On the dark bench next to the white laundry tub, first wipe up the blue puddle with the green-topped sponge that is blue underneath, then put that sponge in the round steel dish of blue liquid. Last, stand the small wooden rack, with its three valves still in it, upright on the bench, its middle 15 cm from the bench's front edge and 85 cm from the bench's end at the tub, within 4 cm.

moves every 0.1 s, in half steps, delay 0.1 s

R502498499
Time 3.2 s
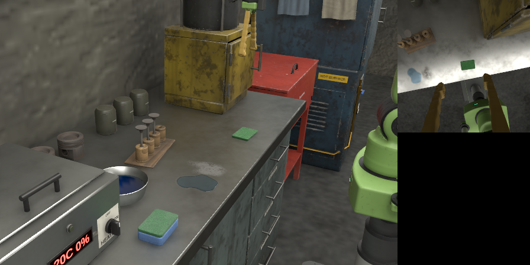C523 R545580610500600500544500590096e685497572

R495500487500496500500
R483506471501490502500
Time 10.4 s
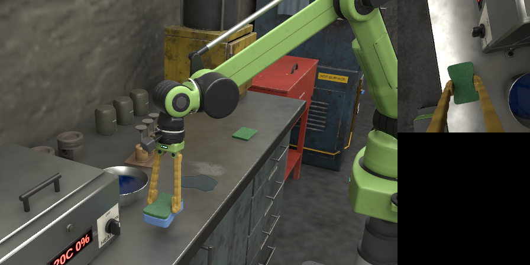C523 R484643469493598484408500540048e606523538

R553498581
R552502583
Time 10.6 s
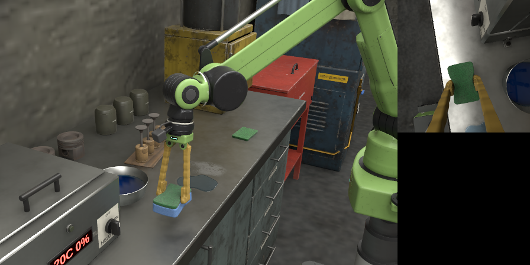C523 R491641479493598484408500540048e611519543

R554504582
R554506582
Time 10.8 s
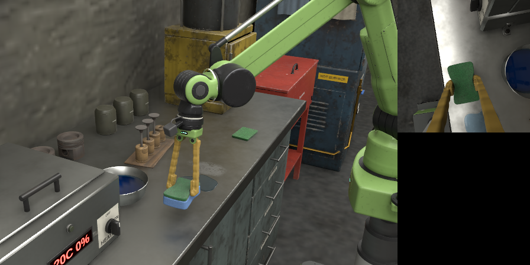C523 R496641488493598483408500540048e616514547

R553504581
R549504576
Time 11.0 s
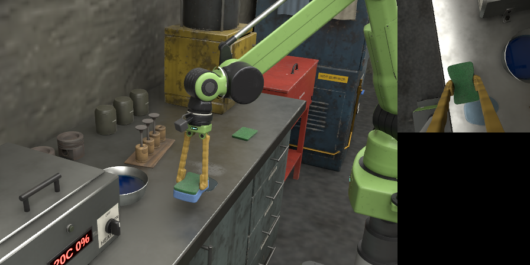C523 R502642498493598483408500540048e621511552

R540504560
R529502543
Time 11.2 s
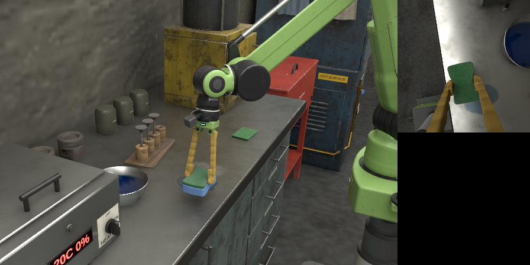C523 R506643504493598483408500540048e626508556

R516500521
hold
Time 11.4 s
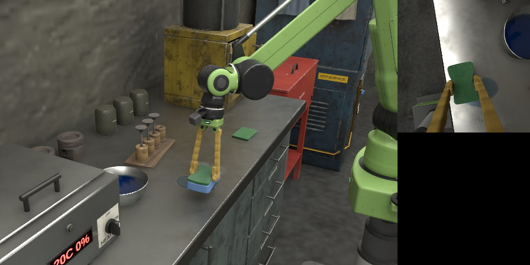C523 R510643510493598483408500540048e629507558

hold
R502498499
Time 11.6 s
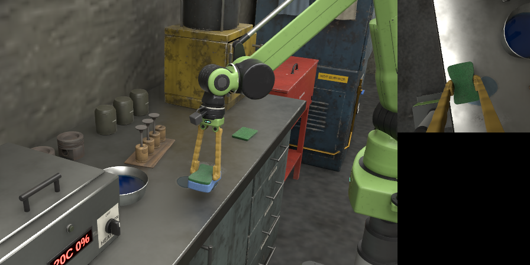C523 R510643510493598484408500540048e629506558

R505500504
R509512518
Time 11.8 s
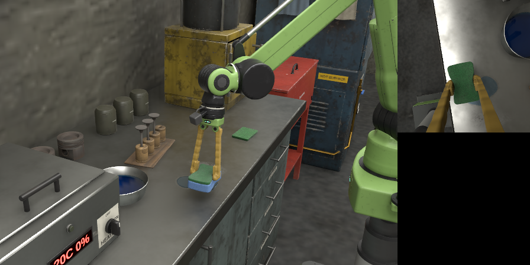C523 R510643510493598484408500540048e629507558

R517524532
R518532534
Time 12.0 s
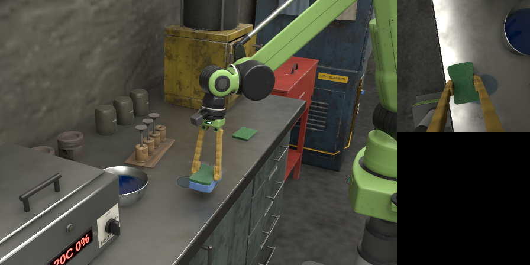C523 R511645513493598484408500540048e629506559

R515536528
R508536516
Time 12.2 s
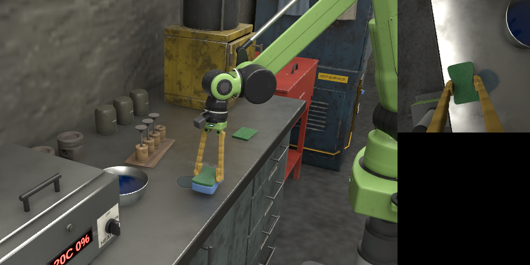C523 R513649516493598484408500540048e629506560

R502528508
R493514504
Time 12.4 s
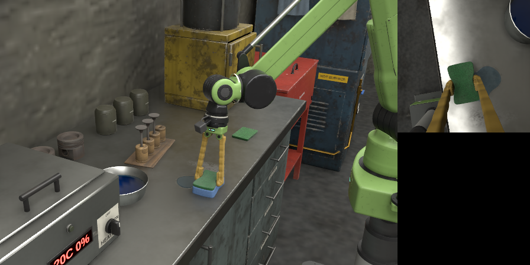C523 R513653518493598484408500540048e627507560

R486504507
R481502507
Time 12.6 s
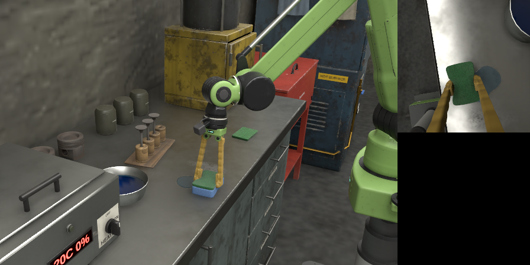C523 R512654518493598484408500540048e625508559

R481500507
R480500506
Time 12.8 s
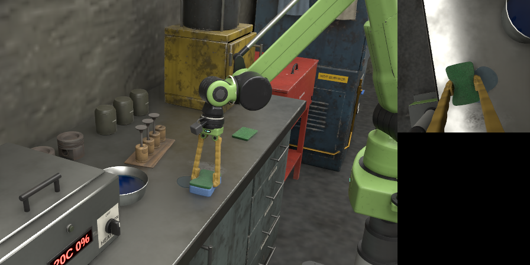C523 R510654519493598484409500540048e624508559

R480500506
R481500507
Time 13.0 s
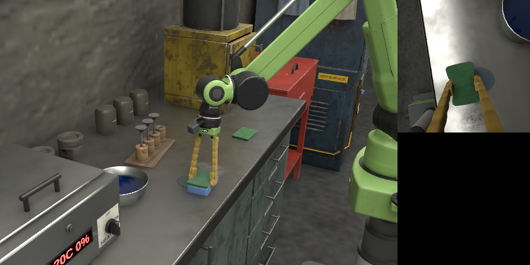C523 R508654520493598484408501540048e623509560

R481500507
R481500507
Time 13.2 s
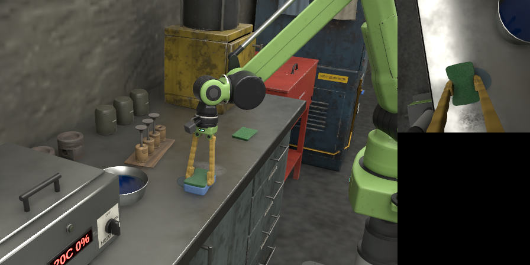C523 R506654521494598484408501540048e621509560

R480500506
R480500506
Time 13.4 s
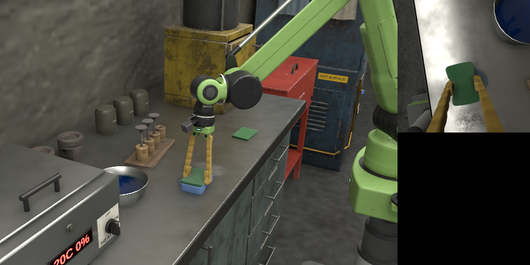C523 R504654522494598484409501540048e620510560

R481500507
R481500507
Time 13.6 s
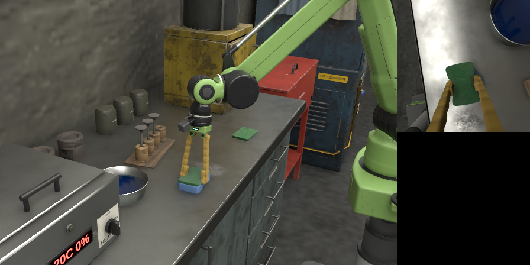C523 R502654523494598484408501540048e619511560

R481500507
R480500506
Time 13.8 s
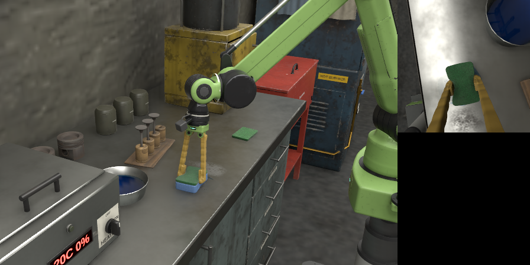C523 R500654524494598484408501540048e618511560

R481500507
R481496507
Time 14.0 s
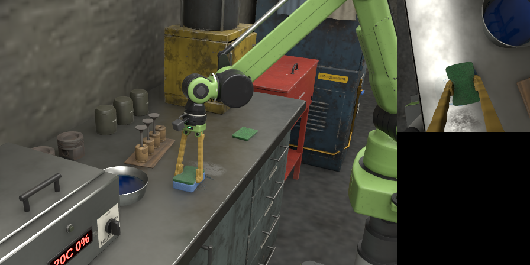C523 R498654525494598484408501540048e616512560

R481488507
R482476505
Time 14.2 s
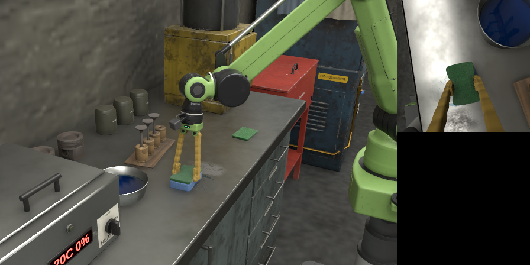C523 R496653526494598484409501540048e615512560

R482468505
R476476510
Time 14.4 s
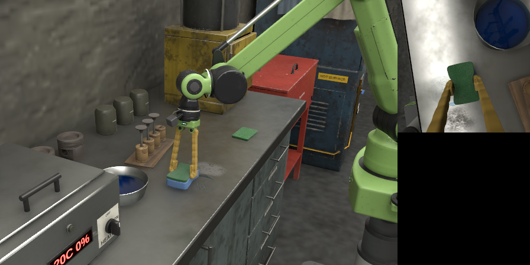C523 R494651526494598484408501540048e615512561

R471494513
R476514510
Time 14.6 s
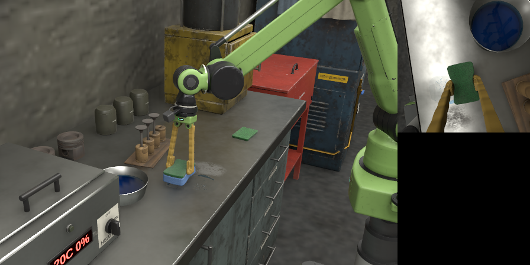C523 R491649528493598484408500540048e615513561

R491524505
R504522507
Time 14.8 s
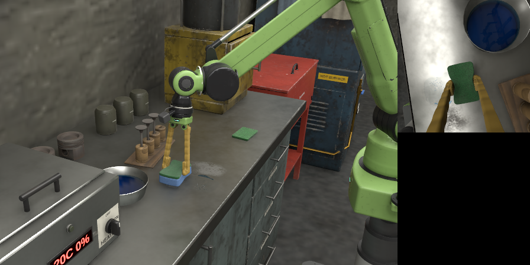C523 R489651529493598484408501540048e612514561

R508514511
R512506519
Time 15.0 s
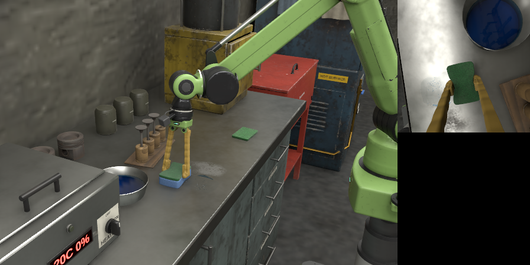C523 R489653530493598484409500540048e611515561

R516504521
R518502522
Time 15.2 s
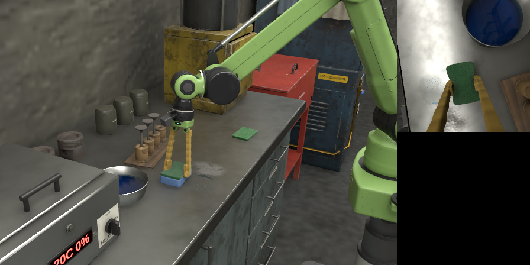C523 R490654532493598484408500540048e611514562

R520500521
R523500515
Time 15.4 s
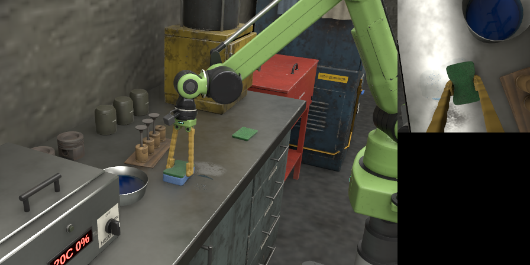C523 R492654534493598484408500540048e613514563

R531500507
R536500495
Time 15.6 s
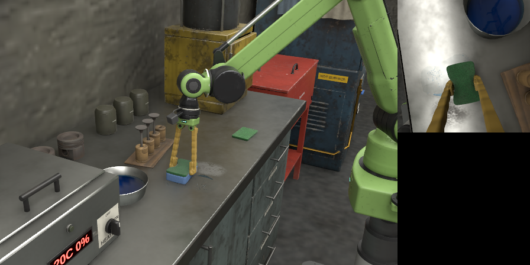C523 R494654536493598484409500540048e614513564

R538500487
R538500482
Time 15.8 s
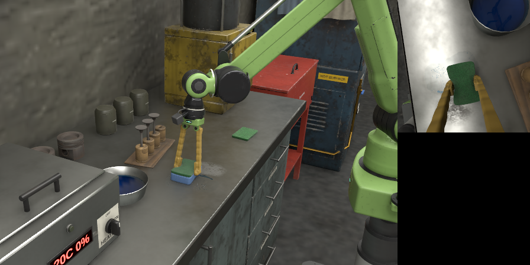C523 R498654535493598484408500540048e617511564

R538500482
R539500484
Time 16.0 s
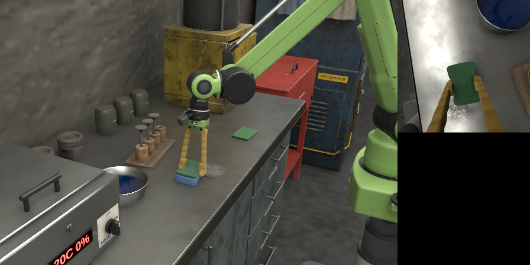C523 R502654533493598484409500540048e619510564

R538500482500500500500
R538500482
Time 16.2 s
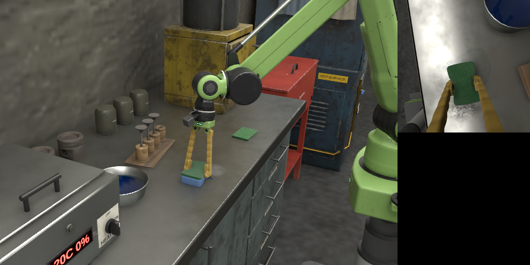C523 R506654532493598484409500540048e622509563

R540500481
R537500481
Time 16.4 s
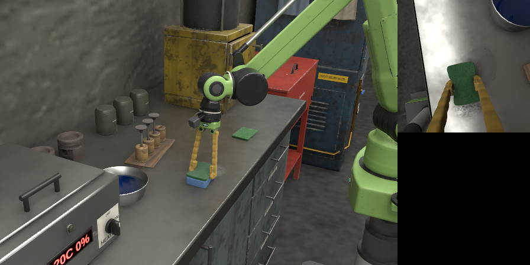C523 R509654531492598484409499540048e624508563

R537500481
R533500476
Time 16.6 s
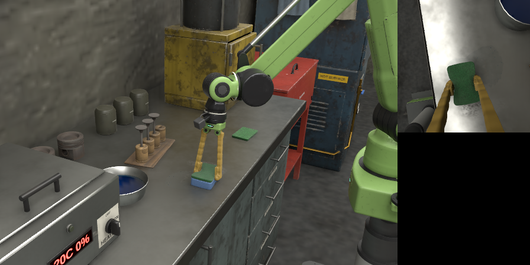C523 R513654528492598484409499540048e627507563

R524500472
R504500469
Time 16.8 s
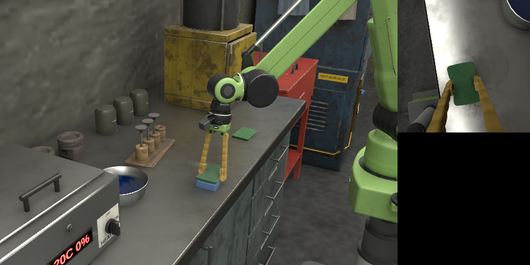C523 R516654527492598484409499541048e629506563

R484500474
R466502491
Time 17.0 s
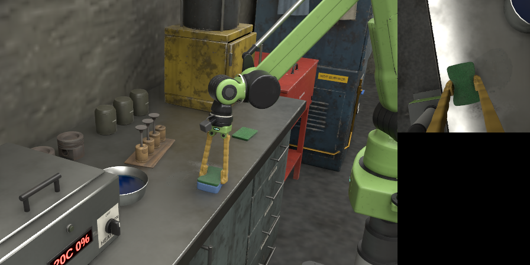C523 R516654523492598484409499540048e629506562

R459500508
R455492517
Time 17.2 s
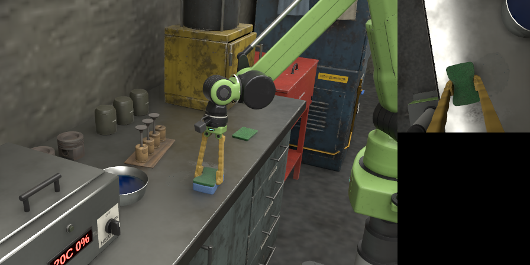C523 R512654523493598484409500540048e626507561

R453478518
R451452519
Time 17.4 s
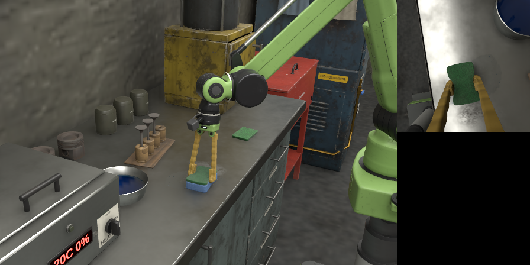C523 R507653525493598484409500540048e623508561

R449428520
R438424514
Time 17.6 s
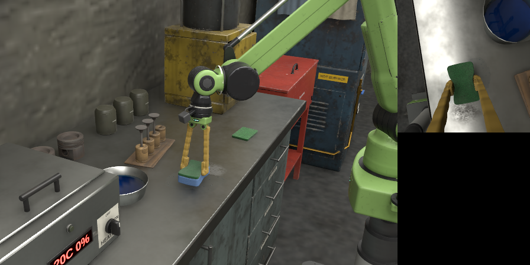C523 R501647527493598484409500540048e623509562

R420436506
R404454498
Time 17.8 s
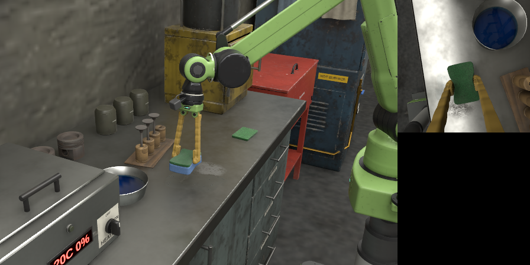C523 R494639529493598484408500540048e622509563

R406468493
R420478490
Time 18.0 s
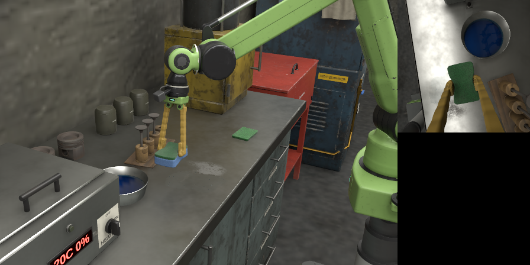C523 R483635529494599484409501540048e617511563

R444482491
R472490494
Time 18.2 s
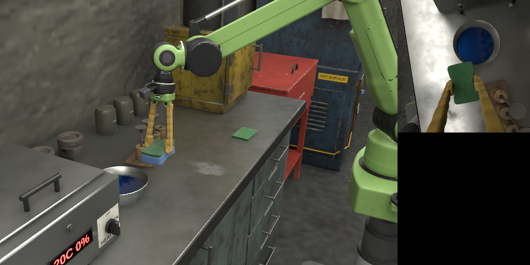C523 R475633528494599484409501540048e611515562

R492496497
hold
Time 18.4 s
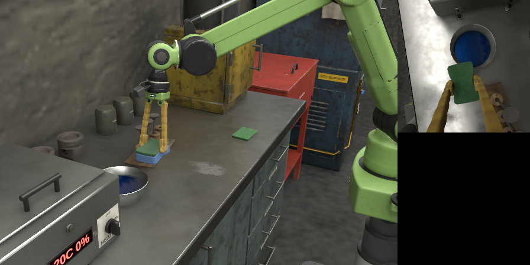C523 R472632527494599484409500540048e609516561

hold
R489498488
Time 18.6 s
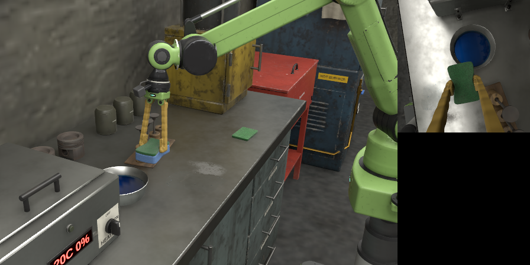C523 R472632527493598484409500540048e609516561

R473498474
R456500458
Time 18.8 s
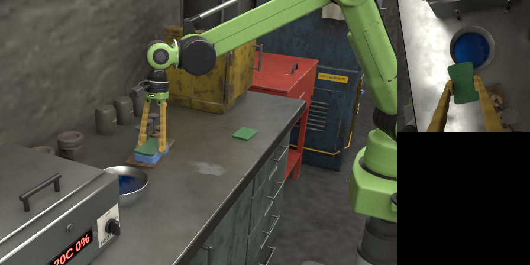C523 R471632526493598484409500540048e608517561

R444498448
R436498443
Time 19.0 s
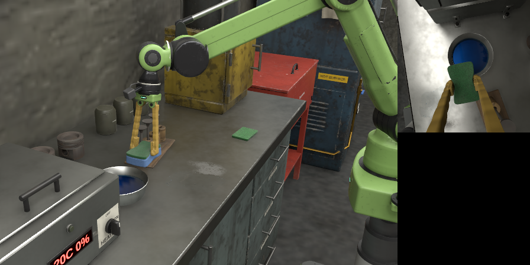C523 R465632521493599484409500540048e604520559

R436500443
R449498450
